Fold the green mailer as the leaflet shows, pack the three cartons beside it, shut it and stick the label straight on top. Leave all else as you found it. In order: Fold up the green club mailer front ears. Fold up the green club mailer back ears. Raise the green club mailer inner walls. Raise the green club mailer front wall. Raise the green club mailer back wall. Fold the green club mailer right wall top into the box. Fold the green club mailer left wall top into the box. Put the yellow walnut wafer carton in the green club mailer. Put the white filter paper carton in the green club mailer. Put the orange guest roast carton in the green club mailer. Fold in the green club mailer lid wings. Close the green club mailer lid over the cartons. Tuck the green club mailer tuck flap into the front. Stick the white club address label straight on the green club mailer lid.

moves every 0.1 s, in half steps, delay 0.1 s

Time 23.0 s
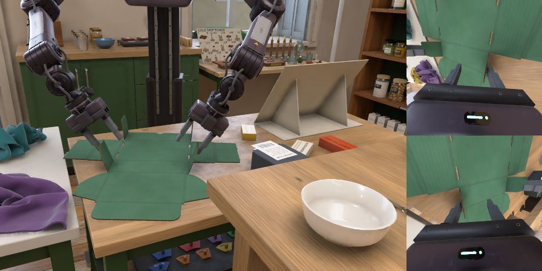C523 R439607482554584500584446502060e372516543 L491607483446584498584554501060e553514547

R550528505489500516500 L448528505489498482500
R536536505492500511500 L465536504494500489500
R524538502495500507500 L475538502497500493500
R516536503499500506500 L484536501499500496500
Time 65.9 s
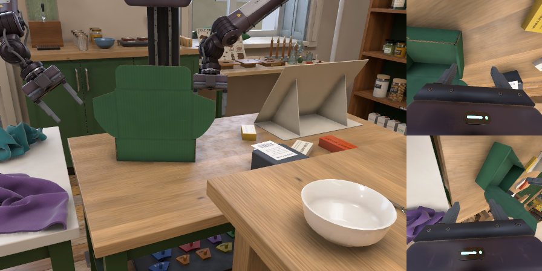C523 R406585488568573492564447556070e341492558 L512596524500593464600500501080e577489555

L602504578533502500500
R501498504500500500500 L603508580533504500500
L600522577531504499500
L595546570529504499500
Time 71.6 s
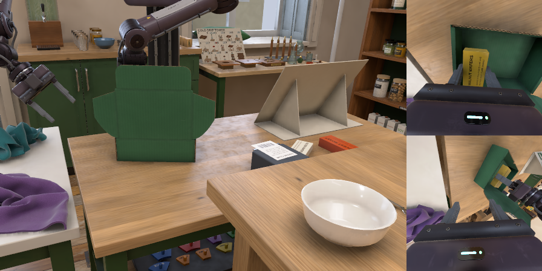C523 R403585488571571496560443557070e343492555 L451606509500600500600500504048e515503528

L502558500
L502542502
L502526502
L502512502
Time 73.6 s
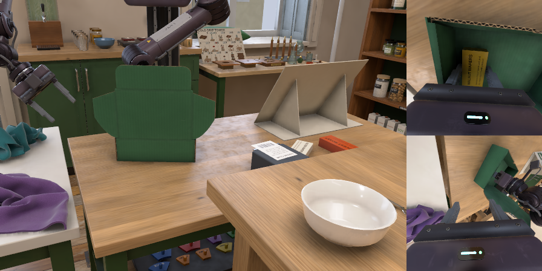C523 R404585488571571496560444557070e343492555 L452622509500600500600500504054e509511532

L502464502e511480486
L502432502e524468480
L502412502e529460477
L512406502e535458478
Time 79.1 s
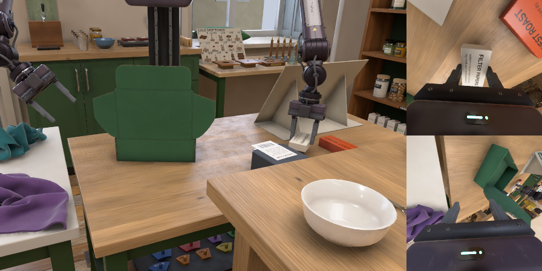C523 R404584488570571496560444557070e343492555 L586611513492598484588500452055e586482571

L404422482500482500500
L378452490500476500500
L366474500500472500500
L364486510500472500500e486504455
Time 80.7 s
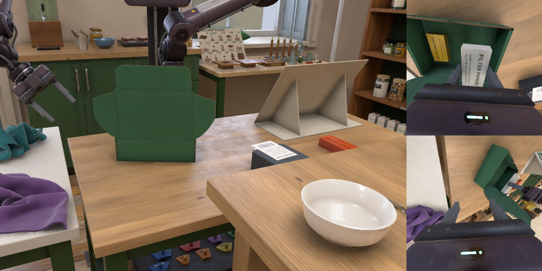C523 R404585488571571496560444557070e343492555 L477598508501598483600500504055e543498531

L478500498
hold
hold
hold
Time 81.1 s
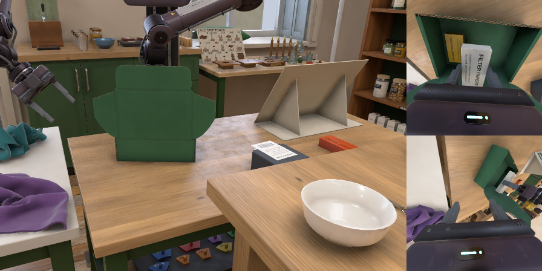C523 R403585488571571496560444557070e343492555 L467600507501598483600500503055e534500529

hold
L500500500
hold
hold
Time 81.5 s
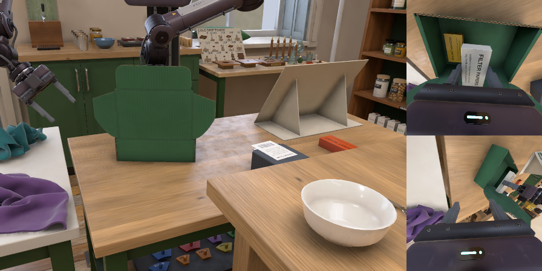C523 R403585488571571496560443557070e343492555 L467600507501598483600500503055e534500529

L506498503
hold
hold
L502510502
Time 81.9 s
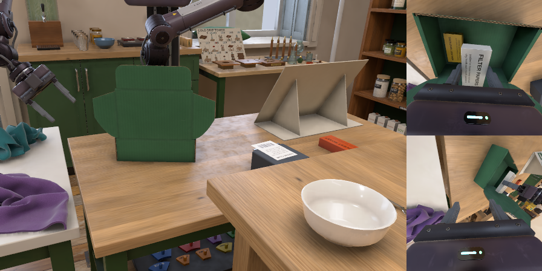C523 R404585488571571496560444557070e343492555 L467600507501598483600500503055e534500529

L504526503
L503548505
L503566505
L502568502e478526508
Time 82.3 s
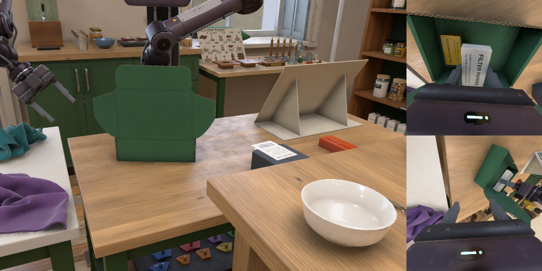C523 R404585488571571496560444557070e343492555 L467606507501599483600500503055e533503530

L500560500
L494544501
L487526502
L489512504
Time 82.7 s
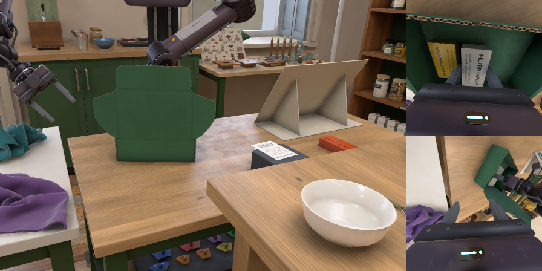C523 R404585488571571496560444557070e343492555 L467620507501598483600500504055e528509532

L498506502500500500510
L502502502500500500506
hold
hold
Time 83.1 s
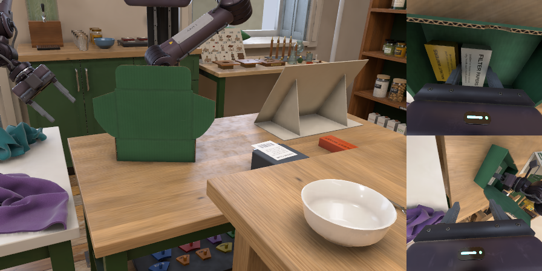C523 R404584488571571496560444557070e343492555 L465621507501598482600500503055e526510533

hold
L502498502
hold
hold
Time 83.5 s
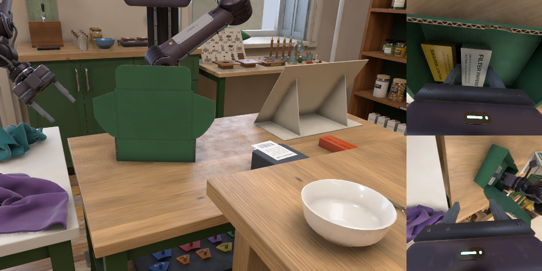C523 R404585488571571496560443557070e343492555 L465622507501598483600500503061e526510533

hold
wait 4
L504498503
hold
hold
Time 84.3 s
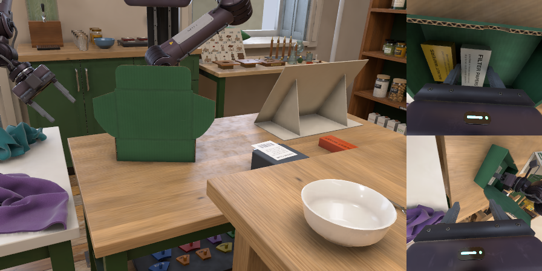C523 R404585488571571496560444557070e343492555 L466622507501598483600500503061e526510533

hold
L502464502
L502430502e521468486
L502410500e524460482
L510406502e529460485
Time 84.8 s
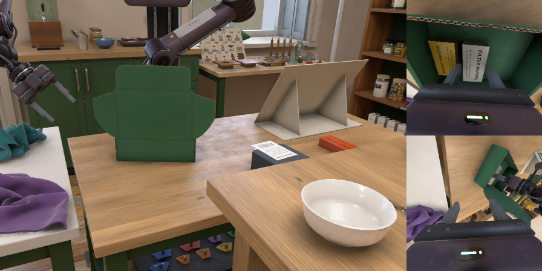C523 R404585487571571496560443557070e343492555 L466614507501598483600500503061e529507531

L551416497500498500500e560456495
L597434493500494500500e592454511
L625460496500490500500e605460527
L634482500500488500530e602466541
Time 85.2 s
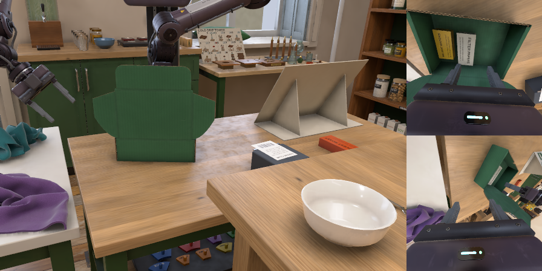C523 R403585488571571496560443557070e343492555 L476596506501598482600500505061e543497531

L634490500500486500500
L635490498500484500500
L632492500500484500500
L632492502500484500500e567468565
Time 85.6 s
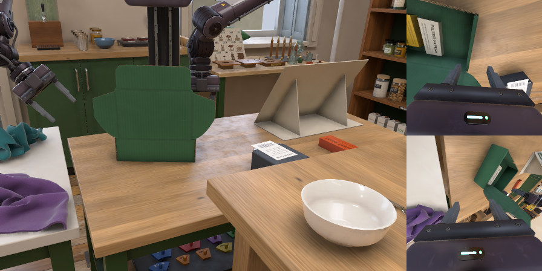C523 R404584488571571496560444557070e343492555 L506593506503598482599500516061e566490543

L632494502500484500500e559466566
L632494500500486500500e549472566
L634498502500486500500e541476564
L632500502500486500500
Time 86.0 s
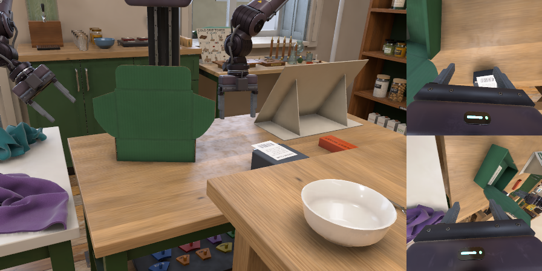C523 R404584488571571496560444557070e343492555 L535592506505598483596500528091e580483559

L631502504500486498500
L631504508500486498500
L630504514500488500500
L629504520500488500500
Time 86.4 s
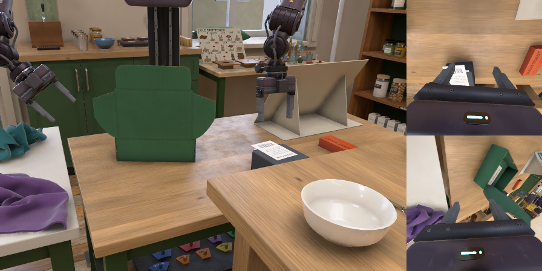C523 R404584488571571496560444557070e343492555 L564592506507598484593500538091e587479572

L627508529500488500500
L626510535498490500500
L623516541498492500500
L618524546500492500500
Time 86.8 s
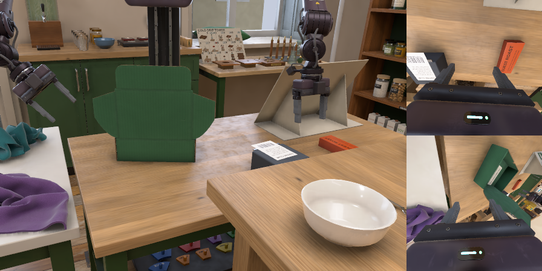C523 R404584488571571496560444557070e343492555 L593594512507598484589500545091e589477581

L607542550e496510487
L593554550500498498500
L554534528
L514512515
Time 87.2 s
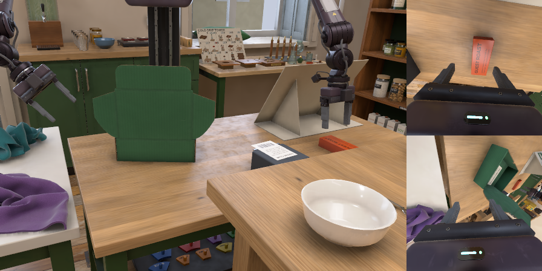C523 R404584488570571496560444557070e343492554 L617603522508599485587501549091e589480580

L497498504
hold
L498504500
L499538494498498500500
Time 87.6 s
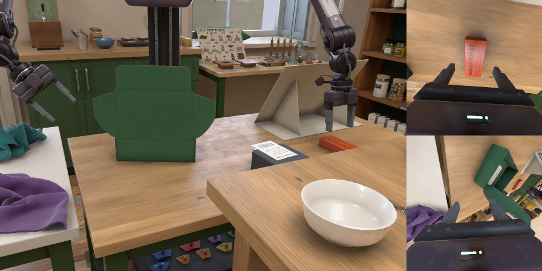C523 R404584488571571496560444557070e343492555 L620605524508598485587500549091e588480580

L502570490
L502570490500498500500
L501552492500498500460
L500530498500500498460
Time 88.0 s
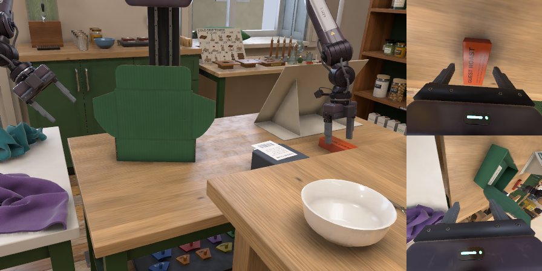C523 R404584488570571496560444557070e343492554 L620617522508598485587501550091e584490572

L500514502500500498460
L500504502
L498500502498500500470
hold
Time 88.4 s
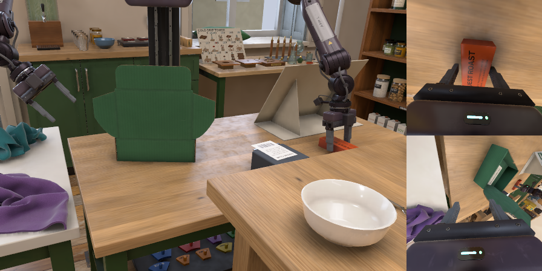C523 R404584488570571496560444557070e343492555 L621622521509598485587500550065e581495569

hold
hold
L498498502500500500492
hold
hold
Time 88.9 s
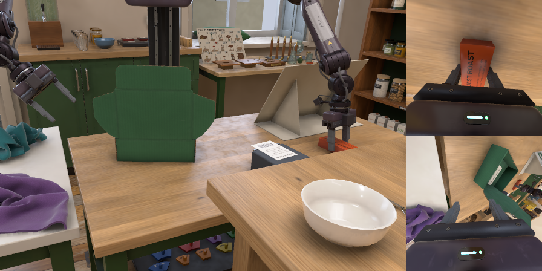C523 R404584488570571496560444557070e343492555 L621622521509598485587500550056e582495569

hold
hold
L498498502
L496498501
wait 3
L500474500
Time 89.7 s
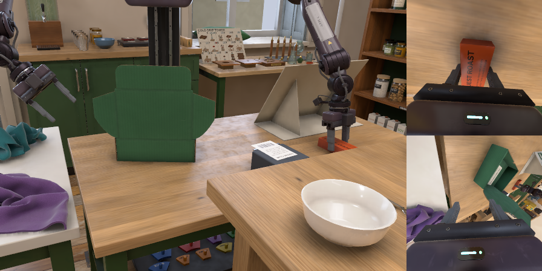C523 R404584488570571496560444557070e343492555 L620622521509598485587500550056e582495569

L496444499
L483408493500506500500
L462386483500512500500
L425402476500516500500
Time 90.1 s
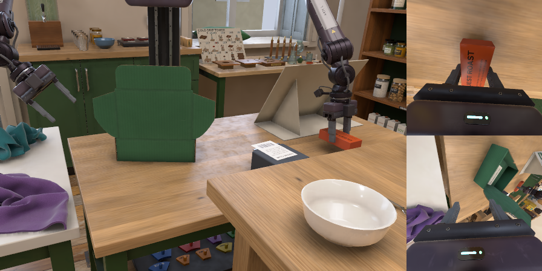C523 R404584487570571496560444557070e343492555 L619611520509598484588500548056e586485575

L390434470500522500500e509464516
L370460464502524500500e499484492
L366476463502522500500
L365488473500522502500
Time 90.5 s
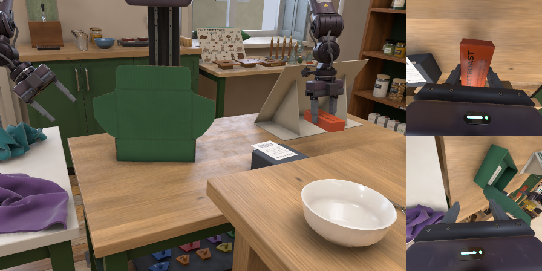C523 R404584488571571496560444557070e343492554 L598595513507598483594499535056e589476581

L366486477498520502500
L363488491500518500500
L363490505500516500500e484508452
L363494518500514500500e484510454
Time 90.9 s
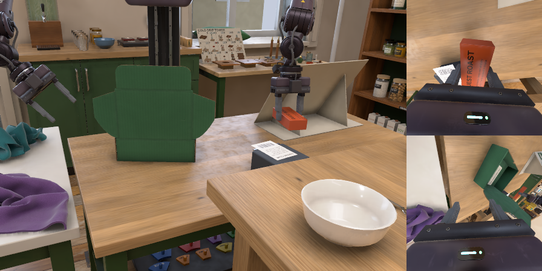C523 R404584488570571496560444557070e343492554 L568592508504598483598500520056e588478575

L366494522500512500500e480516452
L364500530502510502500e472522442
L365502526500510502500e462528432
L365504518500510500500e448534419
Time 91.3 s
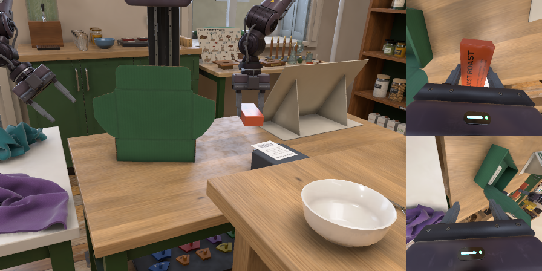C523 R404585488571571496560444557070e343492555 L537592512502598483599500510056e583481565

L366508508500510500500e431536410
L365514496
L366518488500504500500
L367524480
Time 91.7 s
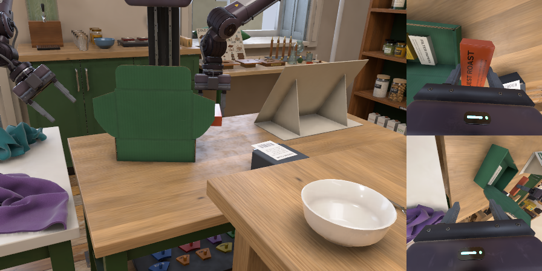C523 R404585488571571496560444557070e343492555 L507594513501598482600500504056e569489546

L378528478e389542439
L427516487500498502500e429520465
L478502498
hold
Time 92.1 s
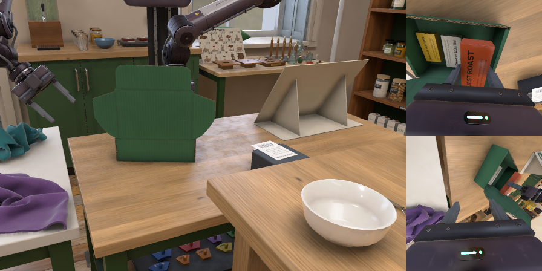C523 R403585487571571496560443557070e343492555 L482600508501598483600499504056e548498533

hold
hold
hold
L500500502
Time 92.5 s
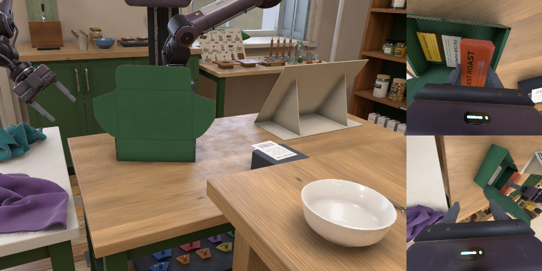C523 R404584488571571496560444557070e343492555 L483599509500598482600500504056e549498533

L502500502
hold
hold
L507510505500502500500
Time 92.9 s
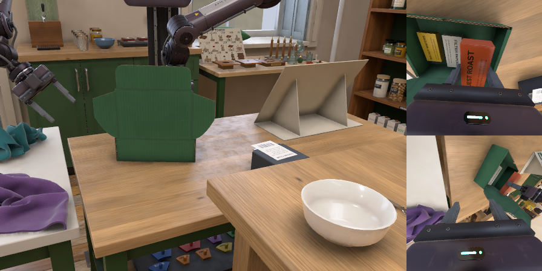C523 R403585488571571496560443557070e342492555 L482600508501598483600500504056e549498533

L511526506
L509550504
L504566503
L502568502
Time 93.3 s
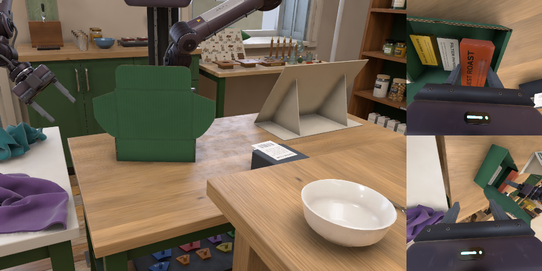C523 R404585488571571496560444557070e342492555 L484606509501599483600500503056e548500535

L502560502e475522502
L502542502e480514500
L502524502
L502514502
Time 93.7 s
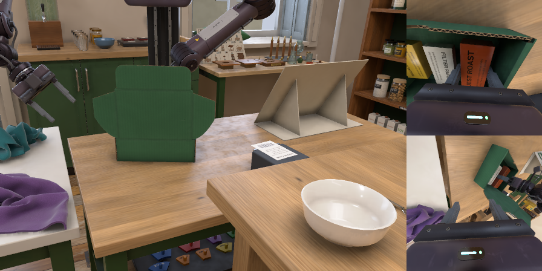C523 R404585487571571496560444557070e343492555 L484620509501598483600500503056e544506536

L502506502500500500510
L502502502500500500506
hold
hold
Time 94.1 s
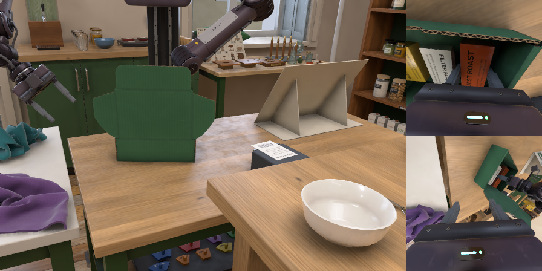C523 R404585488571571496560444557070e343492555 L484622509501598482600500503062e543507536

hold
hold
hold
hold
hold
